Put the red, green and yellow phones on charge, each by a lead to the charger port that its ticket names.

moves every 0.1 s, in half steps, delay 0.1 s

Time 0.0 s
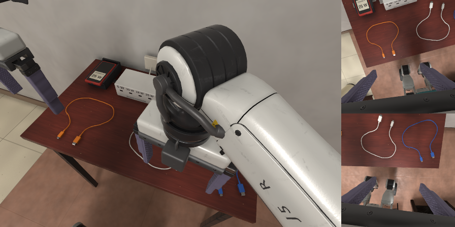C553 R508594282500600500590500457128e546540219 L424586322500600500590500457128e352532304

hold
B505500502
B517500507
B533500514
B546501520
B553501522
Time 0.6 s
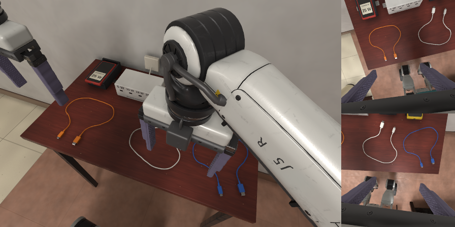C553 R510594293500600500592500460128e549540227 L424586331500600500592500460128e353532309

B553501522
B547501520
B536501516
B520500509
hold
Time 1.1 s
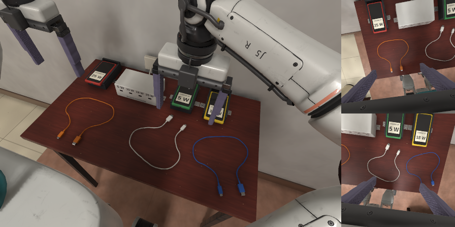C553 R514594323500600499594500467128e557540261 L426586354500600500594500467128e356532328

hold
hold
hold
hold
hold
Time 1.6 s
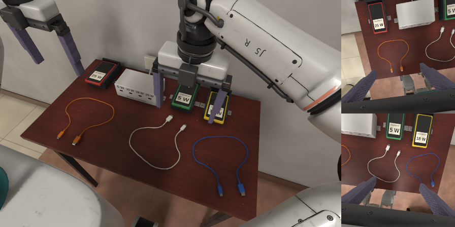C553 R514594322500600500594500467128e557540263 L426586353500600500594500467128e356532328

R506506494500514500460 L514508501500502500460
R513514489502530500460 L528516502502504500460
R519522483504542498460 L542524503504506500460
R521526479502550498500 L550528501504506498460
R526528478502554498500e514504467 L556534502502506498460
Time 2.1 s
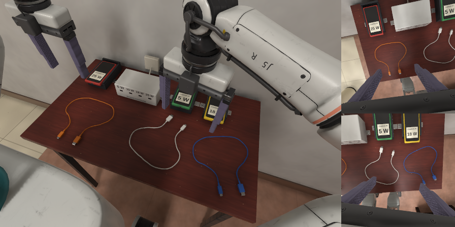C553 R517597319501600501583500445118e560541259 L432590354500600502593501464086e360531330

R528532476502556498460 L560536504502508498460
R528532472502556498460 L562538504504508498473e547500513
R528532474502556498460 L564538502504508496500e549500511
R528532474502554496460 L562536502504506496500
R528532474500554496460 L562536504504506498500
